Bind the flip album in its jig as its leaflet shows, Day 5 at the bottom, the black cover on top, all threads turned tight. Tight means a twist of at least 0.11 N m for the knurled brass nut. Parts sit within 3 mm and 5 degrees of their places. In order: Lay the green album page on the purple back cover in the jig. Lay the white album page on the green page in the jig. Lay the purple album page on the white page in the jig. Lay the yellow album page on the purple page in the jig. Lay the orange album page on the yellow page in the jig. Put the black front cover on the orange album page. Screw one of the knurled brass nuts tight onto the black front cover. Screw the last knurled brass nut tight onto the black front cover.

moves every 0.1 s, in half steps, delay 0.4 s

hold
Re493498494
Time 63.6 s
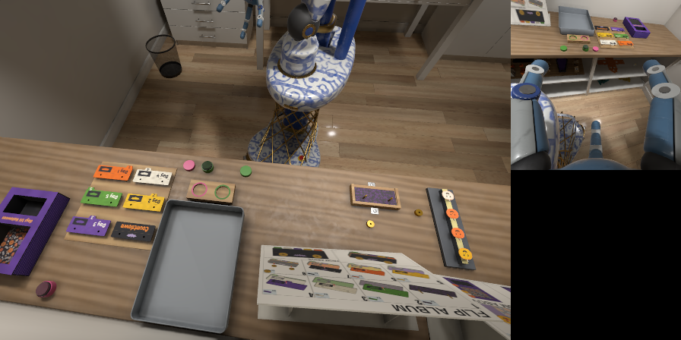C561 R483617458463548420420528554142t500418647i571541647m429541647e559537471

Re484494487
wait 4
B505498503
B513494508
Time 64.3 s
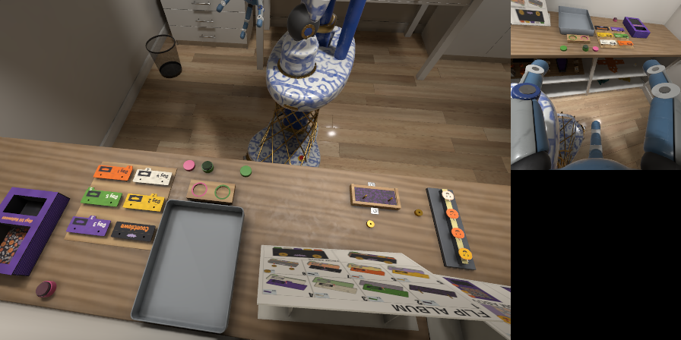C561 R483617458463548420420528554142t500418647i571541647m429541647e557537470

B521490514
B529487519
B536484523
B543482527
B547480530
B551478532
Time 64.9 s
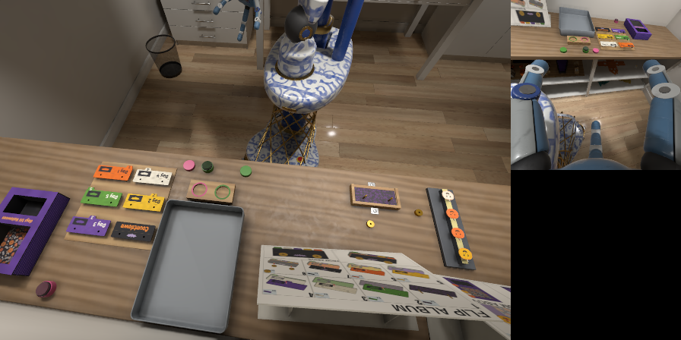C561 R478618452465548419419528551142t500418647i571541647m429541647e550537464

B552477533
B553477533
B552478532
B549479531
B544481529
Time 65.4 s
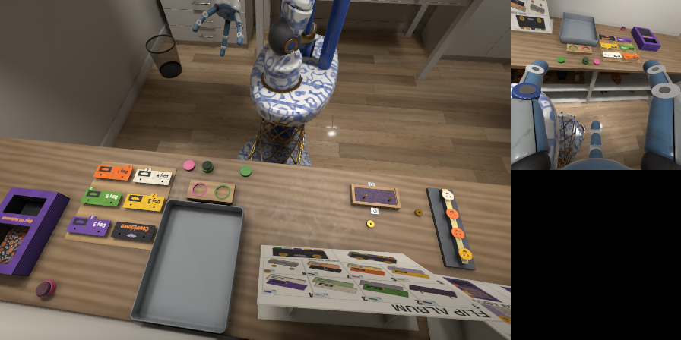C561 R462618427474548416414528543142t500418647i571541647m429541647e532537446

B539483525
B532486520
B525489515
B516493510
hold
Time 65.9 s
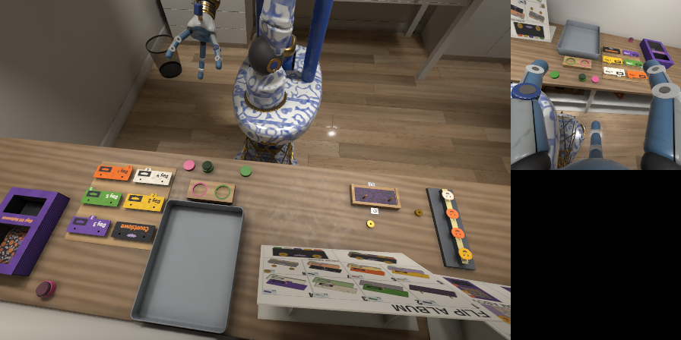C561 R449618398483548414410528533142t500418647i571541647m429541647e517537426

hold
hold
hold
hold
hold
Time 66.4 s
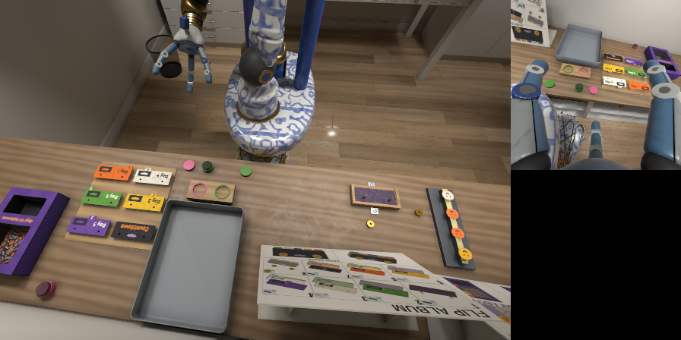C561 R444618388487548413408528529142t500418647i571541647m429541647e512537420

R489500507508496503500t500502500i498499500m502499500
R475502514519490506500t500508500i493496500m507496500
R454502522531480509500t500512500i490494500m510494500
R436502528539472512500t500511500i491495500m509495500
R418500526545464514500t500508500i491495500m509495500
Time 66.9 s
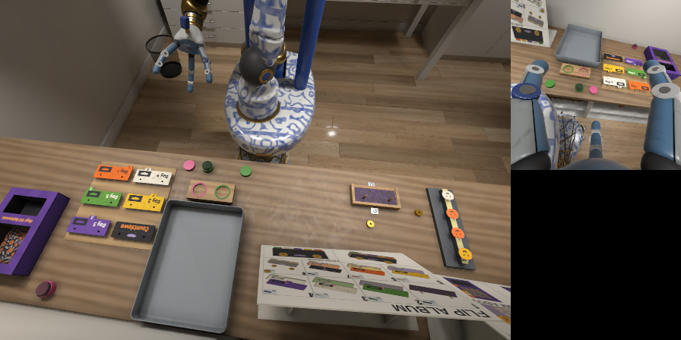C561 R444618388487548413408527529142t500418647i571541647m429541647e512537419

R407496517550458515500t500506500i491495500m509495500
R398494502552454517500t500505500i491495500m509495500
R392496486548450518500t500505500i491495500m509495500
R389500468544446516500t500507500i497498500m503498500
R385504451542444516500t500508500i497498500m503498500
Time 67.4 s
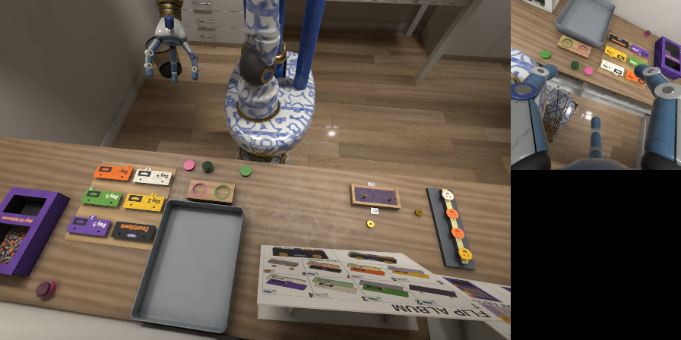C561 R432618394497569428402512515120t500432647i559534647m441534647e499534413

R387508432538442517500t500508500i497498500m503498500
R392514418532440515500t500502500i491495499m509495499
R399524403527442514500t500497500i499500500m501500500
R406532392523442512500t500501500i500500499m500500499
R419538385517444512500t500505500i494496500m506496500
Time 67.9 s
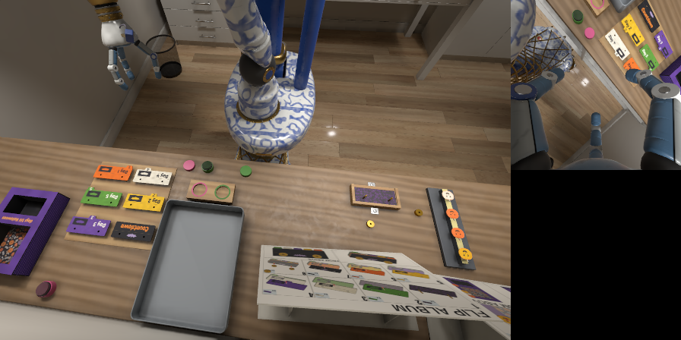C561 R401619388511594469406499466097t500443647i549528647m451528647e468540386

R427542382513446511500t500515499i481489497m519489497
R438546379509448511500t500500499i501500500m499500500
R448552376505450510500t500497500i507504501m493504501
R460558373499454510500t500494500i512507501m488507501
R470566376497456508500
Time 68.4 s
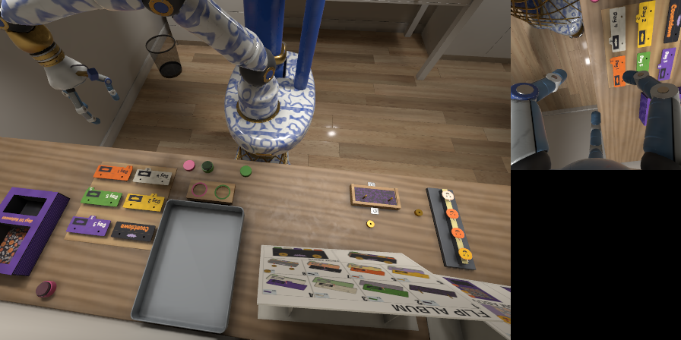C561 R378626361510599496436503423084t500447647i542524646m458524646e450557367

R477582388495460507500
R481600405495466507500e476576460
R486612433494476505500e485570465
R490616459496486504500
R494604482
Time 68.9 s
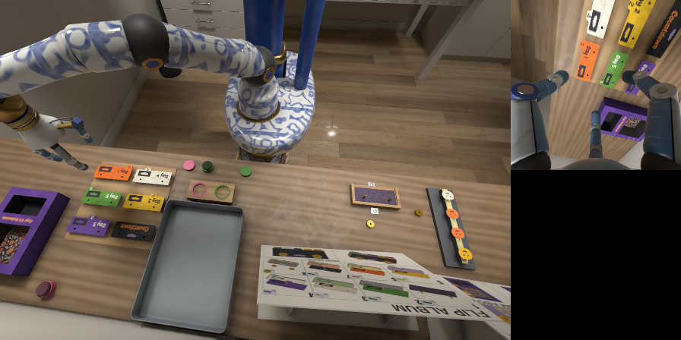C561 R368639333503600502470503405089t500447647i545526647m455526647e442572357

R497586494498498502500
R500562500
R500542502
R500520502
hold
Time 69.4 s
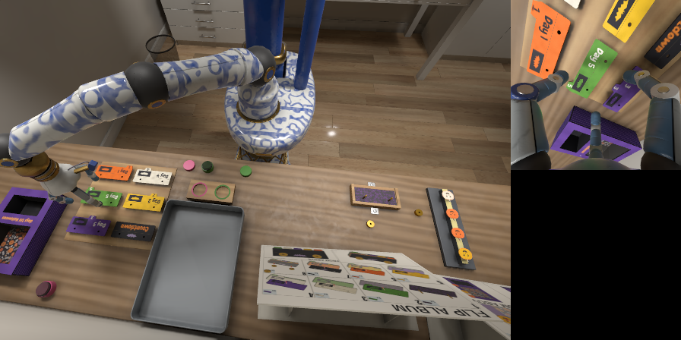C561 R365669317500600501489501401090t500447647i546527647m454527647e437591349

hold
hold
hold
hold
hold
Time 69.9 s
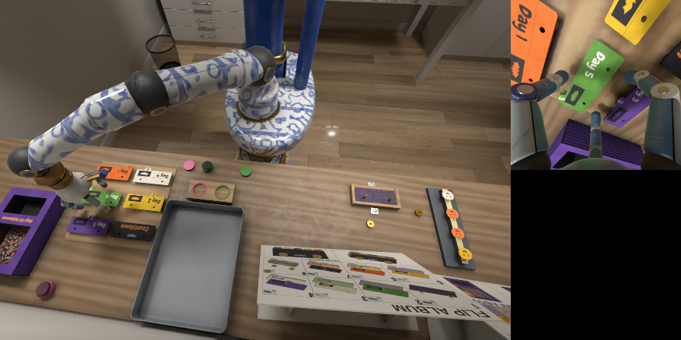C561 R365677317500600500489500401090t500447647i546527647m454527647e436593349

R496510502
R494518505
R496522504
R498518502
R500512500
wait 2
R500498500
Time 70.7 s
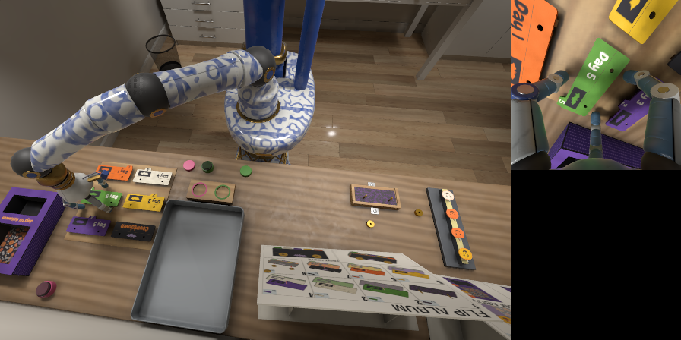C561 R364680317500600500489500401090t500447647i546527647m454527647e435596349

R500494500
R500492500
hold
hold
hold
Rt500508500
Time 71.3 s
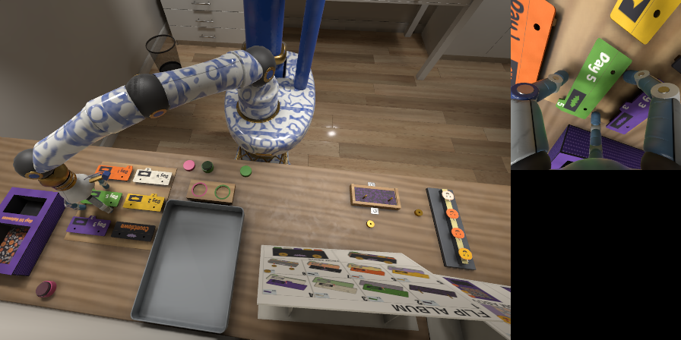C561 R364681317500600500489500401090t500447647i546527646m454527647e435595349

hold
Rt500508500
Rt500507500
Rt500506500
Rt500506500
Rt500506500
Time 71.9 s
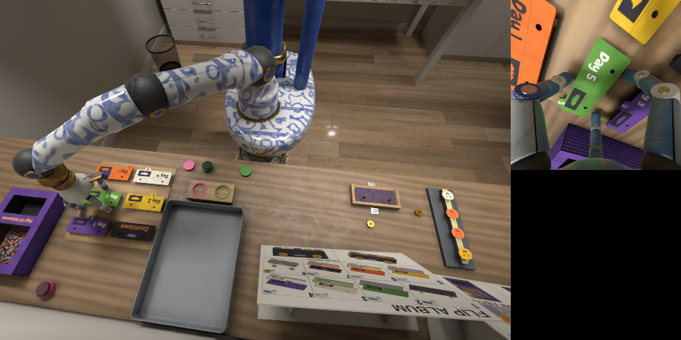C561 R364680317500600500489500401085t500455647i546527646m454527647e435595349

Rt500506500
Rt500506500
Rt500506500
Rt500507499
Rt500508499
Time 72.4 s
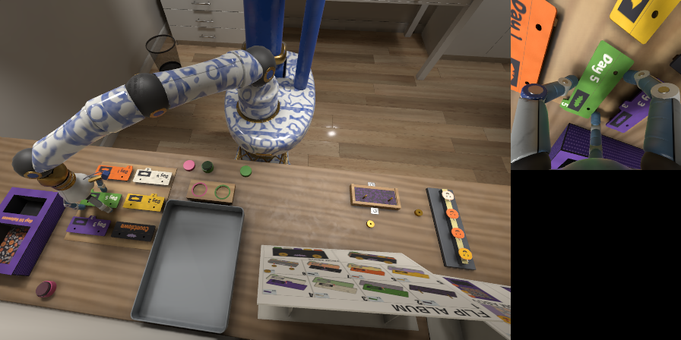C561 R364680317500600500489500401080t500463647i546527646m454527647e435595349

Rt500506498
R502492500t500506498
R502482500
R500474500t500507498m501497500
R500472500i499497500
R500482500
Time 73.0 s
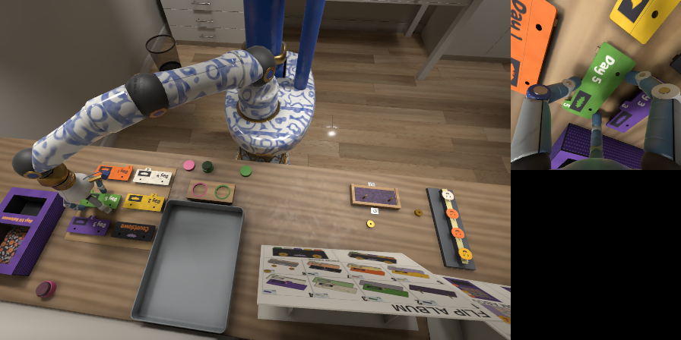C561 R364680317500600500489500401079t500467647i546529646m454529646e435595349

hold
R500498500
hold
hold
hold
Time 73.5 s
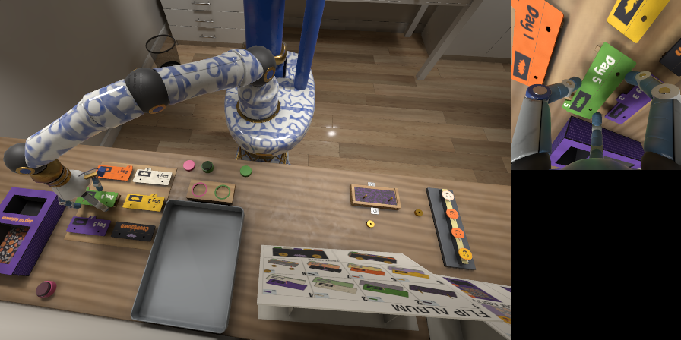C561 R364675317500600500489500401079t500467647i546529646m454529646e436592349

R500482500
R508462499
R536448501500502500500
R572450499
R604466498
R624486498e597408485
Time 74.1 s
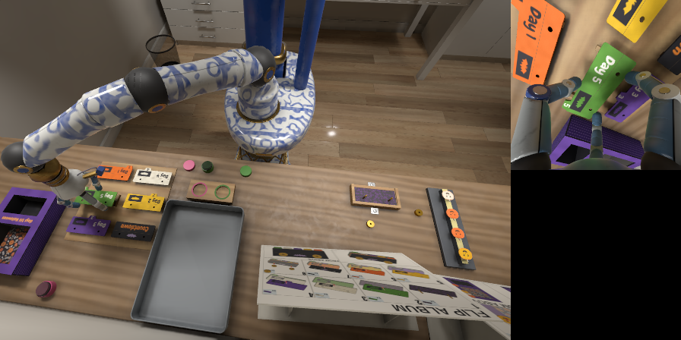C561 R364671317500600500489500401079t500467647i546529646m454529646e437590350

R632498498e600420491
R634500497e594430499
R634500497e589438510
R634498497e586444516
R634500497e582450520
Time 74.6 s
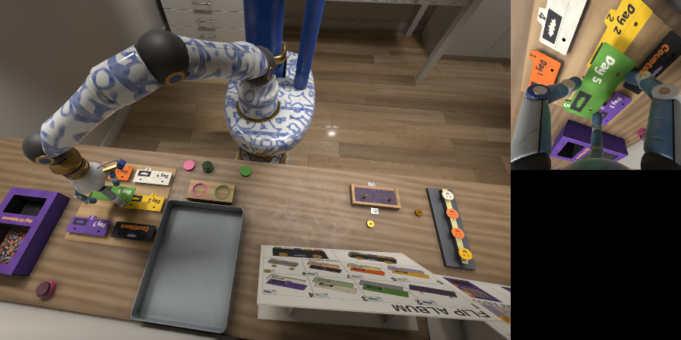C561 R391664317499600499488499401079t500467647i546529646m454529646e458567347

R634500497e578454523
R634500497500500498500e577460527
R636500497e573464531
R634500497
R634500497
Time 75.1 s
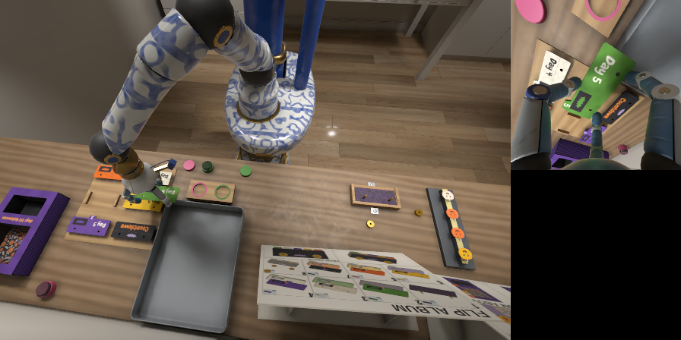C561 R426664317499600500488500401079t500467647i546529646m454529646e480552352

R634500497502500500500
R634500497
R632500496
R632500496
R634500495
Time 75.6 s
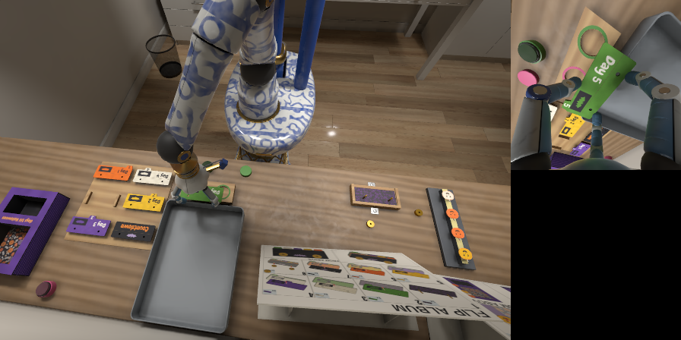C561 R461664318499600500488499401079t500467647i546529646m454529646e498544361

R632500498
R632500498
R632498498500500498500e552504517
R632500498
R634500497
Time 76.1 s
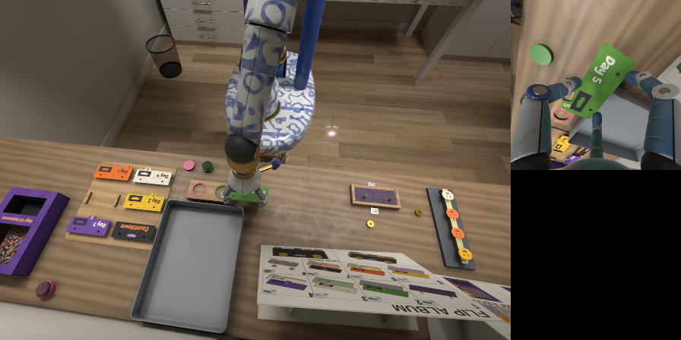C561 R496665317498600500488500401079t500467647i546529646m454529646e510541369

R634500495
R634500495500502498500
R632500496
R632500496
R634500495
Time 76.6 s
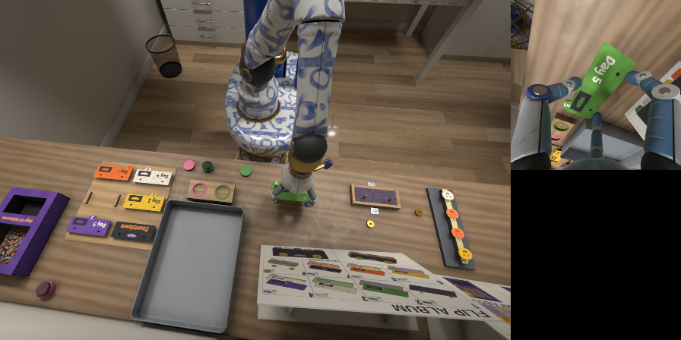C561 R530665318498600500488500401079t500467647i546529646m454529646e524543373

R634500495e563534506
R628500496
R622502497498500498500
R604510496
R580518497
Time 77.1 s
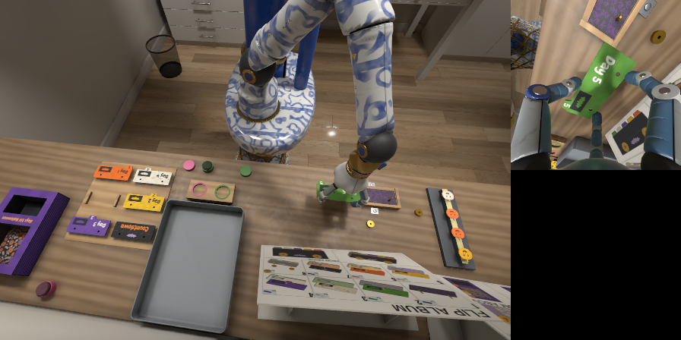C561 R565665318498600501487500401079t500467647i546529646m454529646e540550374

R546526496
R520528496
R504518498
hold
hold
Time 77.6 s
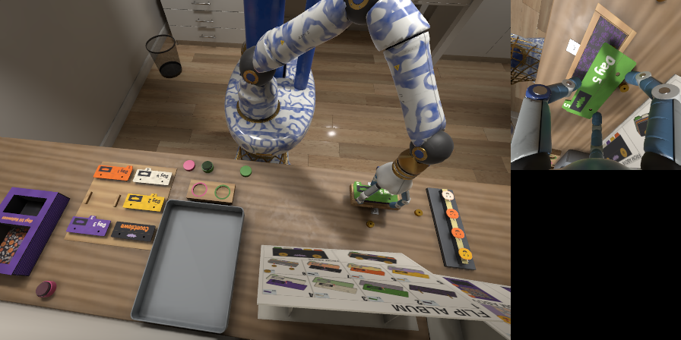C561 R589668318498600500487500401079t500467647i546529646m454529646e552560373

hold
hold
hold
hold
R509502509
R520506518
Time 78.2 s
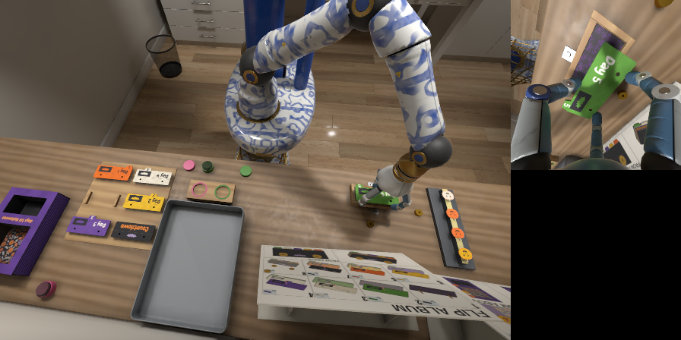C561 R590670318499600500487500401079t500467647i546529646m454529646e553561373

R520512520
R513514515500498500500
R507510505
R502504502
hold
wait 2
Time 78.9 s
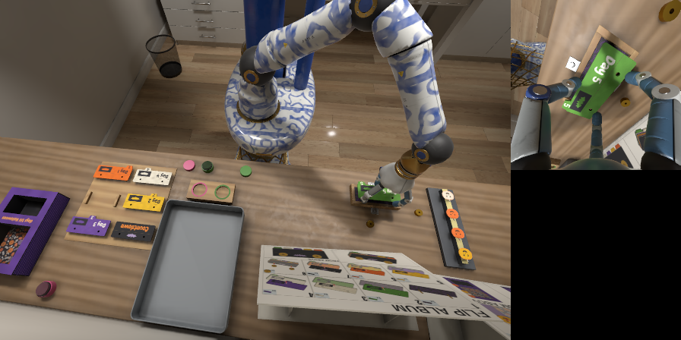C561 R593673321499600500487500401079t500467647i546529646m454529646e555563374

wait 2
R500506500
R500514500
R500518500
R500516500500502500500
R500510500
hold
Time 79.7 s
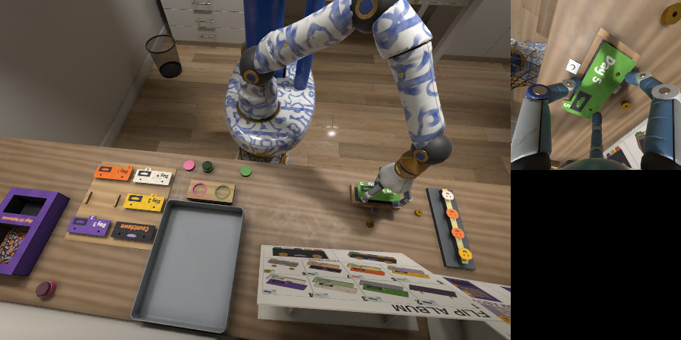C561 R594675321499600500487500401079t500467647i546529646m454529646e556564374

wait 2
R500498498t500501500i500498500m500498500
Rt500499500i501500500m501500500
R498500496m499501500
R498496496t500499500i502501500m498501500
R500480496t500499500i502501500m497501500
